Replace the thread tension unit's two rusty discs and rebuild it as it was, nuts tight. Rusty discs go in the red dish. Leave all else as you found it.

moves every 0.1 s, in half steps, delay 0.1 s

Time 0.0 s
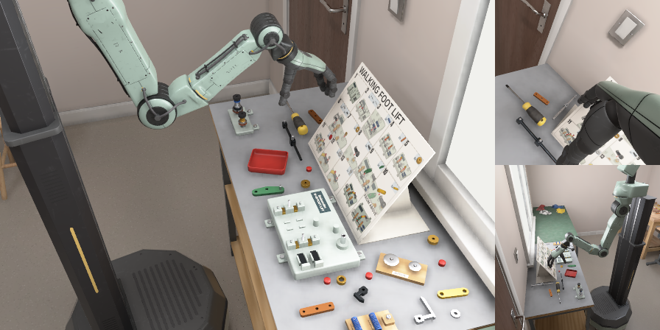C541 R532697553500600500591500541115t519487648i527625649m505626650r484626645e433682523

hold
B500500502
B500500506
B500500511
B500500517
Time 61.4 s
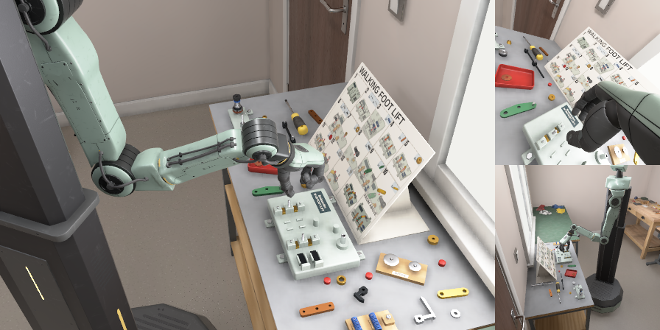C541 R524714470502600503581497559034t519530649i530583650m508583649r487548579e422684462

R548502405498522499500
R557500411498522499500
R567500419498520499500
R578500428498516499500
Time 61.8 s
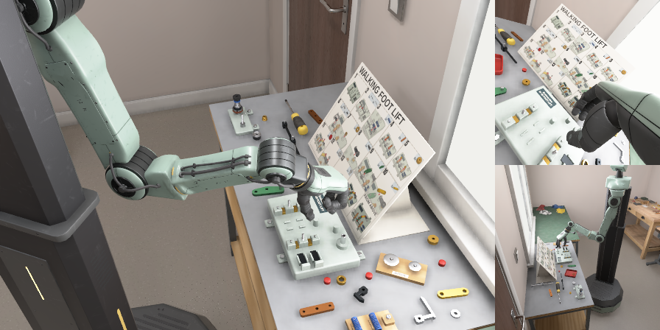C541 R536714450502600503589497545034t519530649i530583650m508583649r487548579e432682456

R585500437498514499500
R593500449498512499500
R598500459498512499500
R602498470497512497500
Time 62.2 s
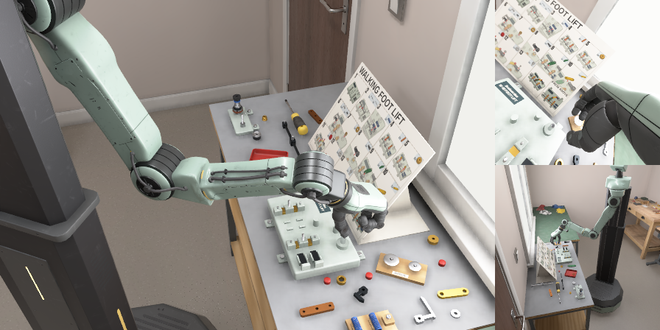C541 R556714437501600502593498537034t519530649i530583650m508583649r487549579e450674449

R604498477497514497500
R599502479499516497500
R591508482499516497500
R572528487499510497500
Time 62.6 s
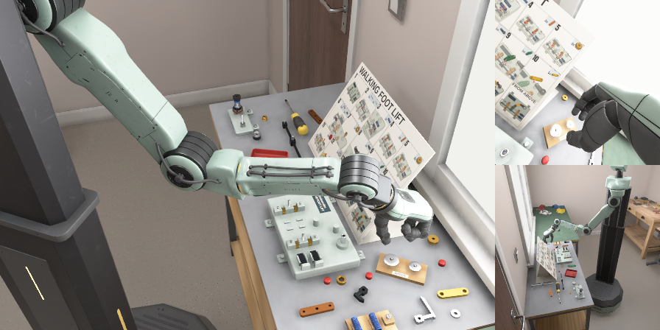C541 R577715432502600502597498526034t519530649i530583650m508583649r487549580e467663445

R550546494
R525560497
R510566502
R501558503
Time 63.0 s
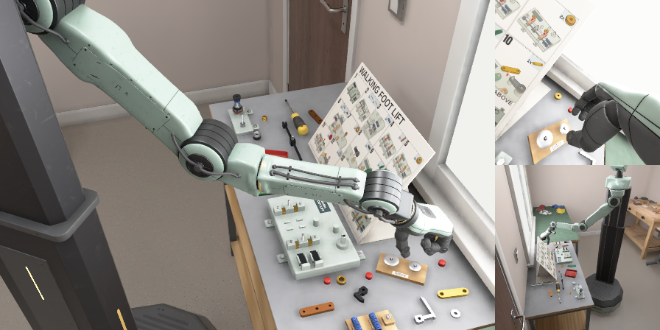C541 R584727430502600501597498525034t519530649i530583650m508583649r487549580e474657443

R500542504
R501524503
hold
hold
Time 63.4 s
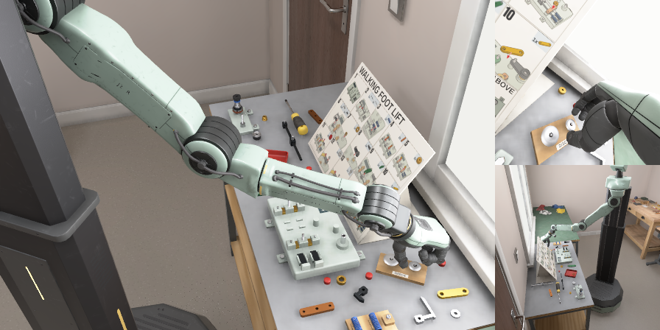C541 R585733430503600501597497525034t519530649i530583650m508583649r487549580e475656443

hold
hold
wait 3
R497498501
hold
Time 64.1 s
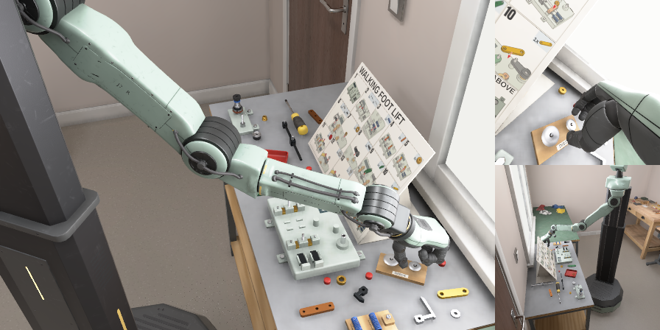C541 R584733431503600501597497525034t519530649i530583650m508583649r487549580e475656443

hold
hold
R504512500
R508522501t500502500i500499500m500499500
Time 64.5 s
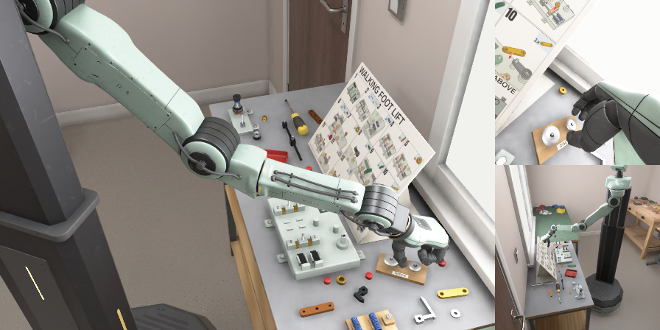C541 R585734431503600501597497525034t519530649i530583650m508583649r487549580e476655443

R507526503m501500500
R504524501t501506499i500498500m500498500r500500498
R500514500t500501500i500499500m500499500r500500501
Rm500500501r500500501
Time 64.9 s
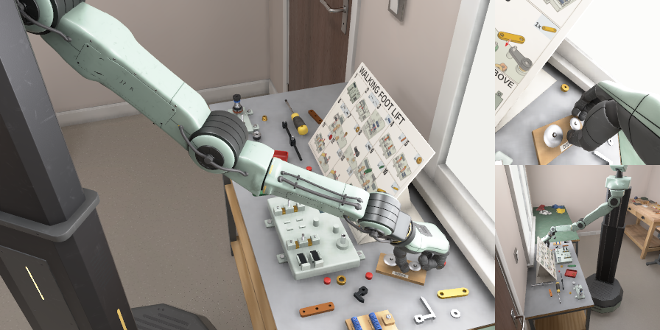C541 R586738431503600501597497525029t520534648i530581650m508581649r487549579e479652442

Rt500503500i500498500m500499500r500500499
Rr500500496
Rt500504499m500498499
Rt500504499i500498499m500498499r500500496
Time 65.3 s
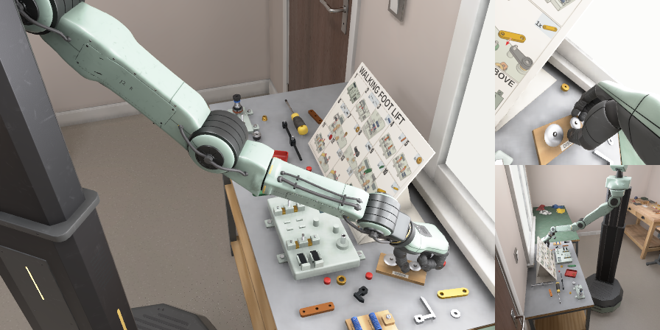C541 R585738431503600501597497525025t520536648i530579650m508580649r487549576e479652442

Rr500500497
Rr500501497
Ri500499500m500499500r500501497
hold
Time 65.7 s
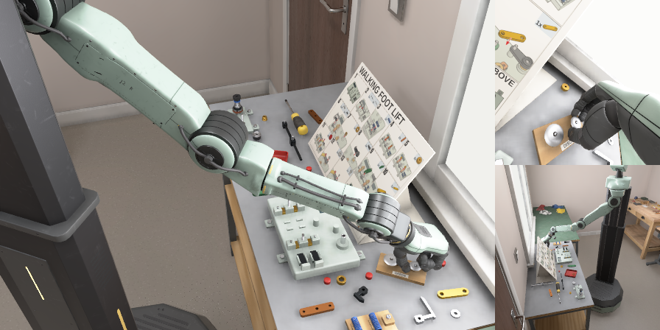C541 R585738431503600501597497525023t520537648i530578649m508579649r487549573e479652442

hold
Rt500501500
Rt499500500i500500499r500500501
Rt500499500i500501500m500501500
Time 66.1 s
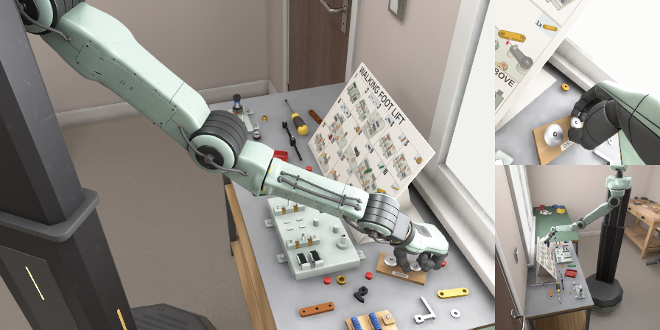C541 R586738431503600501597497525023t520537648i530578649m508579649r487550572e479652442

R497500501
Rt500497501i500499501m500498501r500499508
Ri500498501m500497501
Ri500497501m500496501
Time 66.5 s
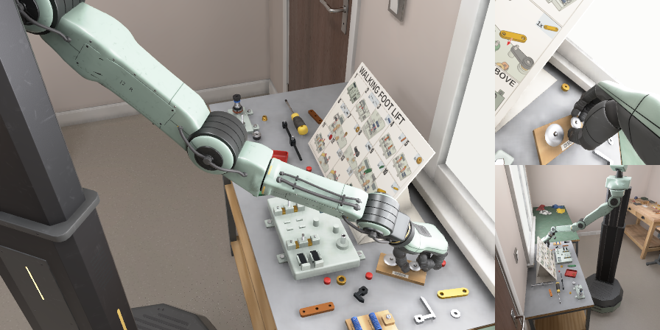C541 R585738431503600501597497525024t520535648i530578650m508578650r487548578e479652442

Ri500495500m500495500
Ri500494500m500498500
Rt500501500i500498499
Rt500505499i500498499m500498499r500500499
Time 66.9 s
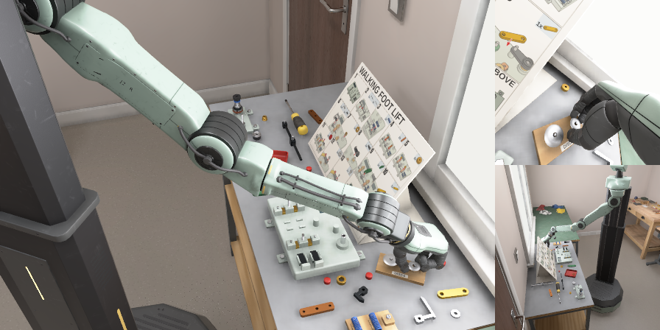C541 R585738431503600501597497525022t520534649i531574650m508576650r487549580e479652442

Rt500506499m500497499r500500496
Ri500497500
Ri499497499r500500496
Rm500496499r500500497
